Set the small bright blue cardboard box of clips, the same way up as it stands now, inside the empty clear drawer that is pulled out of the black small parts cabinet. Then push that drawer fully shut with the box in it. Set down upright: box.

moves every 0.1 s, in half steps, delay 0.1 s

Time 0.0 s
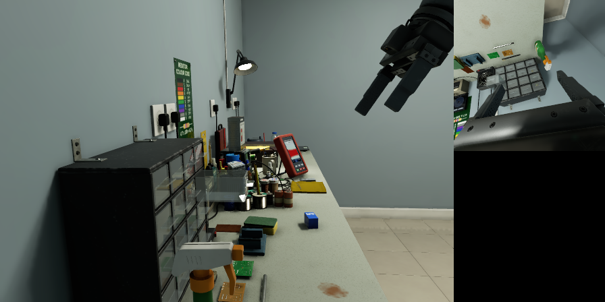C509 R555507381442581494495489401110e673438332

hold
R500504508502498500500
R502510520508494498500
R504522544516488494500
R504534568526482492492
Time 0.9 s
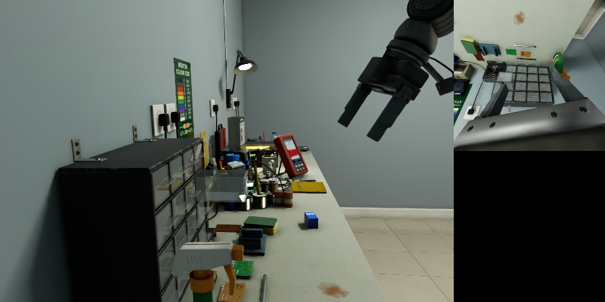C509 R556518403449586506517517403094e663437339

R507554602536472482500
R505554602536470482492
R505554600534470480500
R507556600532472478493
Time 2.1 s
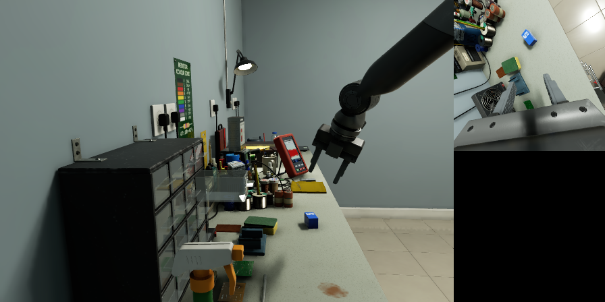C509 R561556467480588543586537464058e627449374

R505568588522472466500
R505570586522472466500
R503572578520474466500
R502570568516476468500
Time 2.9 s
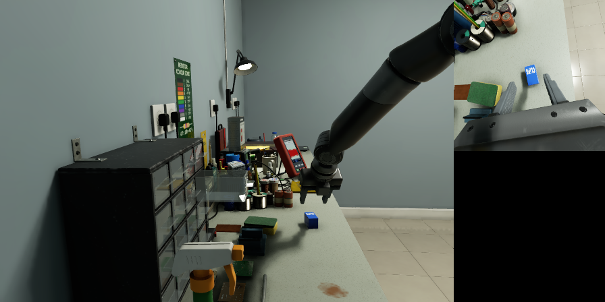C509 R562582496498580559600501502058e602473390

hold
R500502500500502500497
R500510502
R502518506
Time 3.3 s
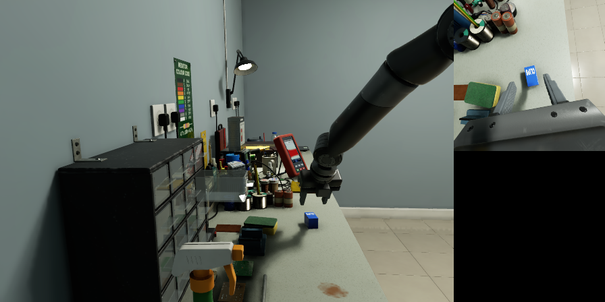C509 R562583496499580560600500502058e601474390

R502532512500500500497
R502546518500500500497
R500552520500500500497
R502546520500500500497
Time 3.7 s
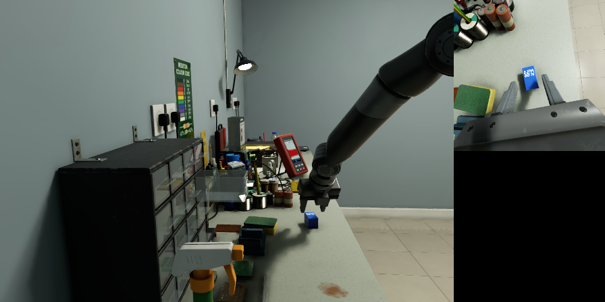C509 R563591499499580559600499502050e598479393

R500536516500500502497
R500526512500500502497
R500518510500500500497
R500514508500500500497
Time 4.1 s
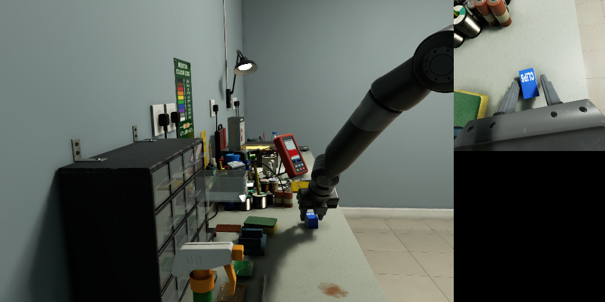C509 R563598502499580559600500502044e596485397

R500506504500500500497
R500502500
hold
R500500500500500500497
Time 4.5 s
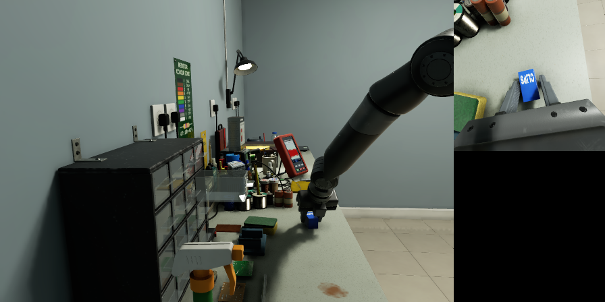C509 R563599503499580559600500502042e595487399

hold
R500500500500500500497
hold
R500500500500500500497
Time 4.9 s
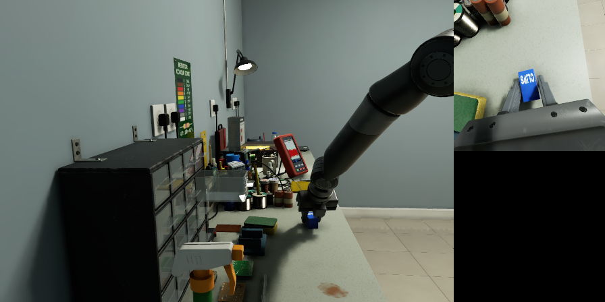C509 R563600503499580559600500502036e595487399

hold
R500498500500500500497
hold
R500498500500500500497
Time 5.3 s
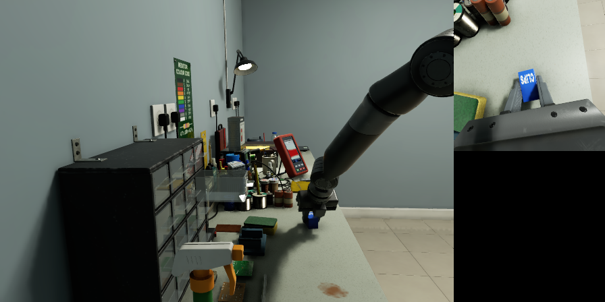C509 R563599503499580559600500502030e595487399

hold
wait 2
R500488500
R500472498
R496446494502494500500
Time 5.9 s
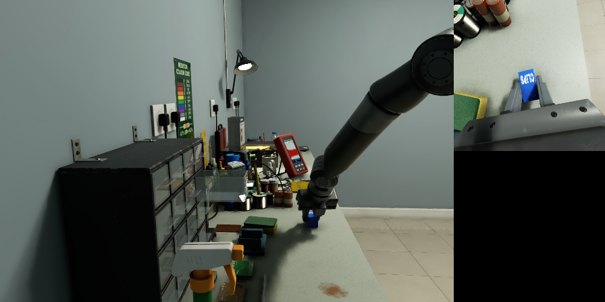C509 R563598503499580559600500502029e595486398

R492426488502486500500
R484412482500476500500
R478406474498468500500
R472406466500464500500
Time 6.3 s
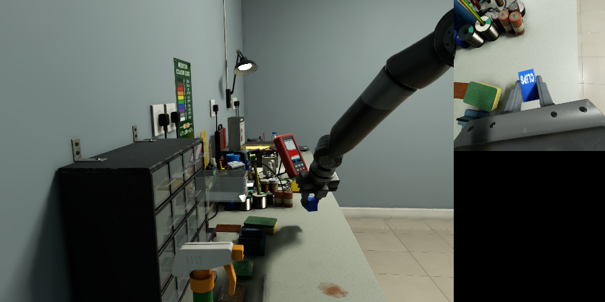C509 R560582500491580559599500515029e603476396

R466410460500464500500
R460414454500464500500
R460418450500464500500
R454424446500464500500
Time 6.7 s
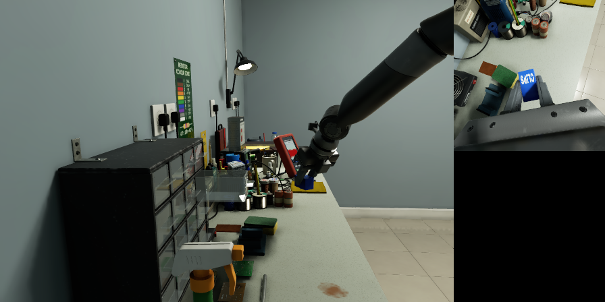C509 R552563491475580555591500541029e619463393

R450426444500464500500
R446432438498464500500
R444436436498464500500e546484502
R442442436500464500500
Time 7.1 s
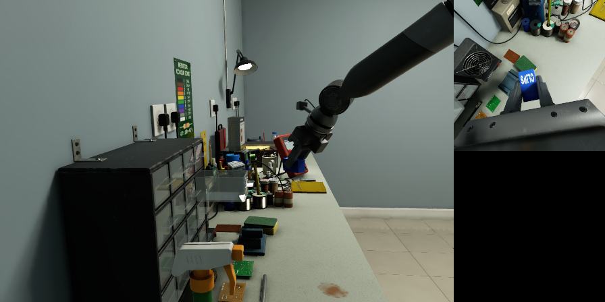C509 R541547478462580546577500564029e630456391

R440446434500464500500
R434452432500464500500
R430456432500464500500
R426464430500462500500
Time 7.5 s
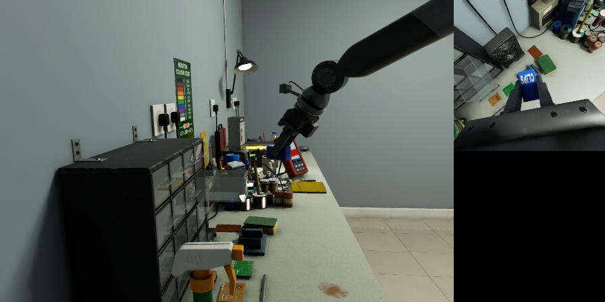C509 R528536464451580534557499582029e636455391

R426472430498464500500
R422484433498464500500
R418490435500464502500
R422502443500468502500
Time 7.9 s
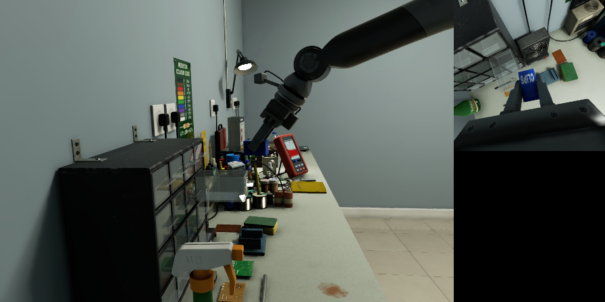C509 R511531449444581519532500595029e633458395

R428508452500472500500e464538534
R446512466500482500500
R468508482
R486504492
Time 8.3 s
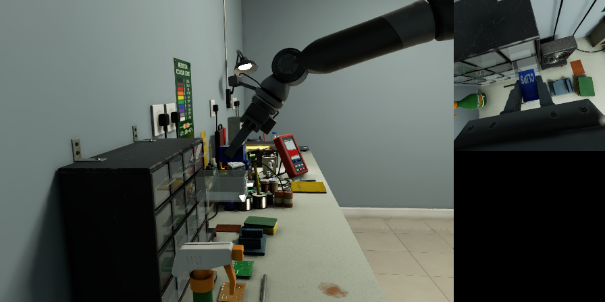C509 R498532440441580509516500599029e626465401

R496502500
hold
hold
R494508500
R488520500
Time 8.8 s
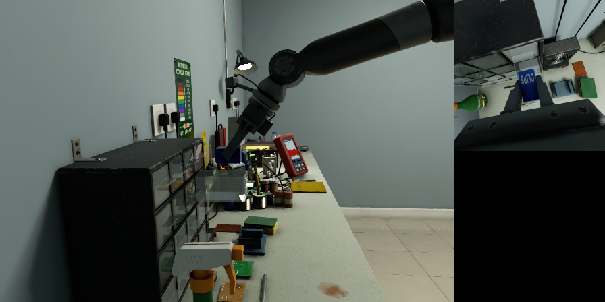C509 R497533439441580510516500599029e624466401

R488534500
R492542500
R498548500
R500548500
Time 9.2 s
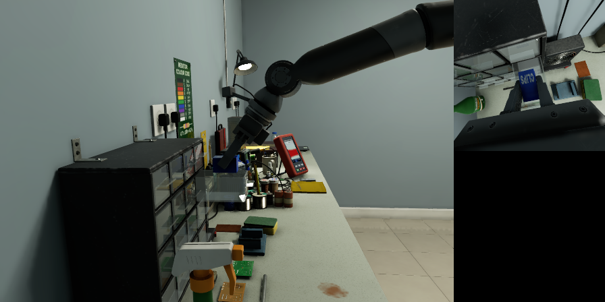C509 R494540439441580509516500599029e622468402

R500544500
R500538500
R500528500
R500520500
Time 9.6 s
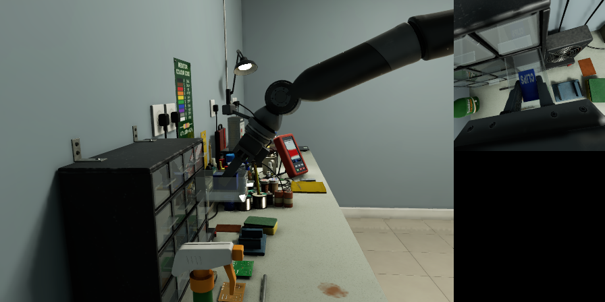C509 R494549439441580510516500599029e620471404

R500514500
R500510500
hold
hold
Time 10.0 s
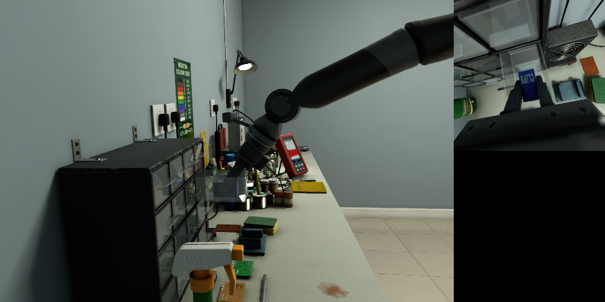C509 R494553439441580510516500599029e619472405

R500502500500502500505
hold
R500502500500500500500
hold
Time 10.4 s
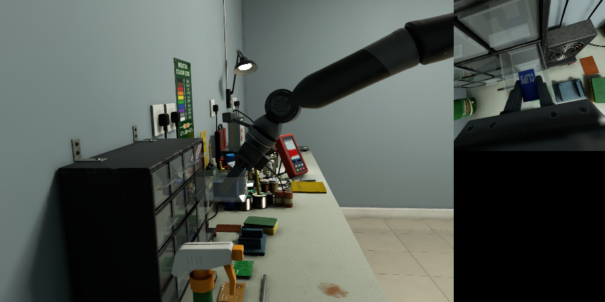C509 R494553439441580510517500599029e619471404

hold
hold
R506494500
R512484498
R522468496
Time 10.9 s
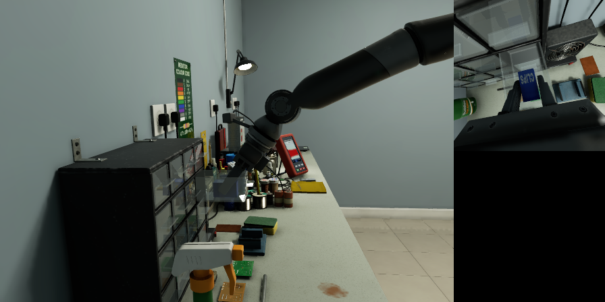C509 R495553439441580510516500599034e619471404

R532454492
R540450492
R546452494
R552464492
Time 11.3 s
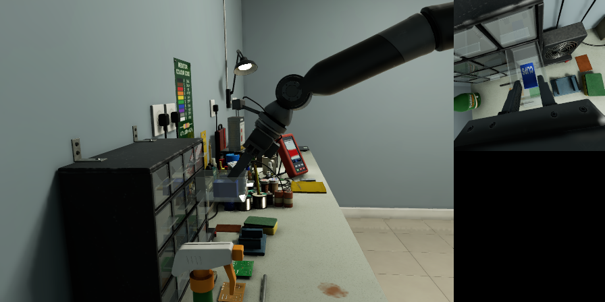C509 R501544438441580510516500599034e626465402

R560482490
R552508490
R532532494
R508540500
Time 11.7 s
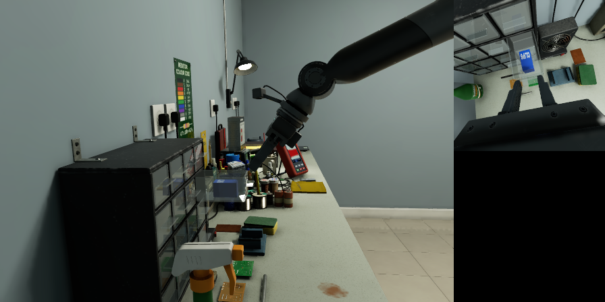C509 R513540436441580510517500599034e636459398

R486530502
R472516504
R468504504
R466500506
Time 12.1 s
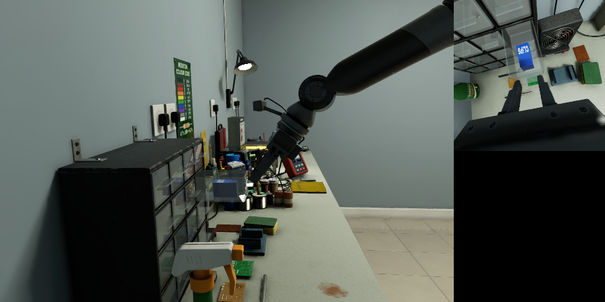C509 R511547436441580510516500599034e634461400

R456498508
R444500510
R438500510
R436498510
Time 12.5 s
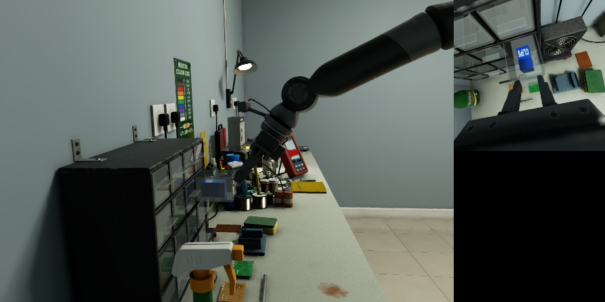C509 R502547438441580510516500599034e626466402

R436498512
R442498510e456538512
R456500508
R470500506
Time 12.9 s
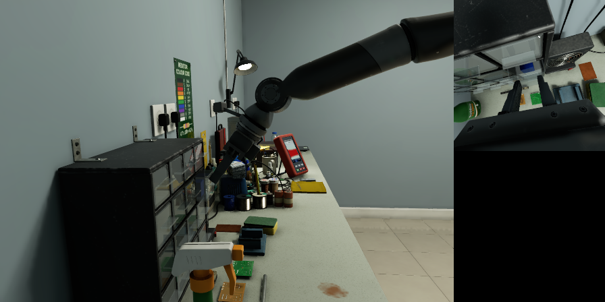C509 R488547440441580510516500599034e615474404

R478500502
R488500502
R494500500
R498500502
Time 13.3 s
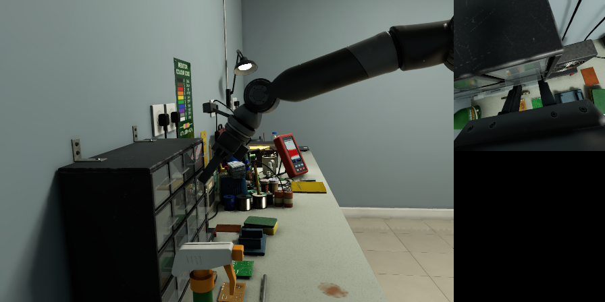C509 R483547441441580510516500599034e611477404

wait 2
R510498500500500500511
R524494496500500500540
R546486492500500500540
R564478488500500500540
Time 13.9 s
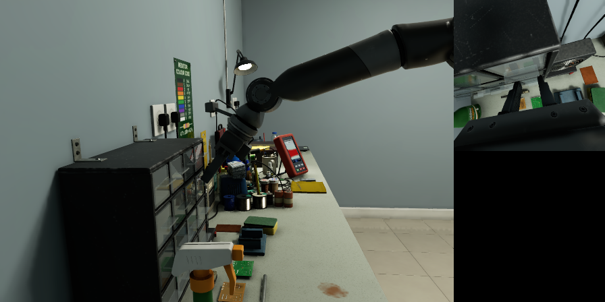C509 R485546441441580510516500599034e613476404

R576468489500500500540
R578460487500500500540
R574454488500500500540
R564454488500500500540
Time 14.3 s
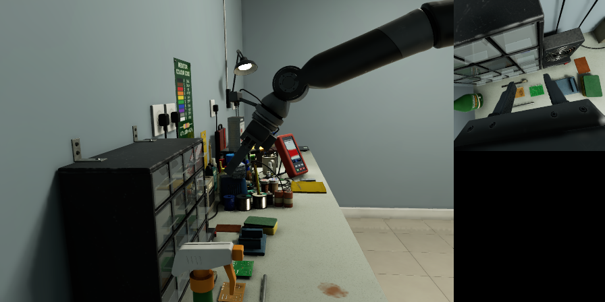C509 R501540438441580510516500599063e627465401

R544464492500500500538
R526476494
hold
R502496500
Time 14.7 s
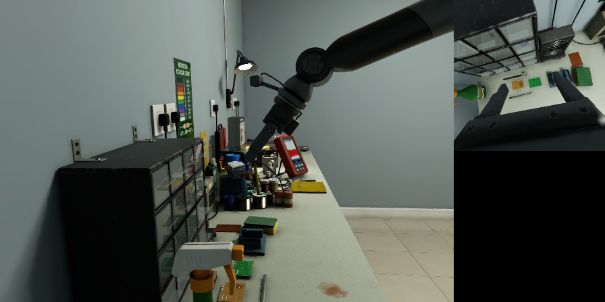C509 R511532436441580510517500599099e636458397

R500500500
hold
hold
hold
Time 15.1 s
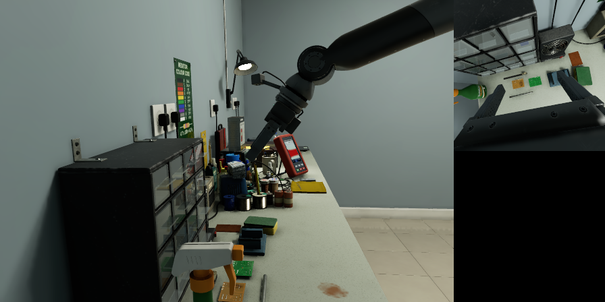C509 R511532436441580510517500599110e637458396

hold
hold
hold
hold
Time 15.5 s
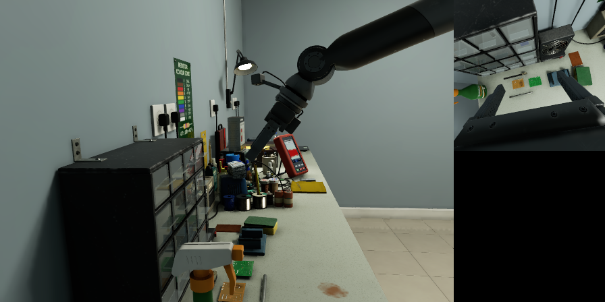C509 R511532436441580510517500599110e637458396

hold
hold
hold
hold
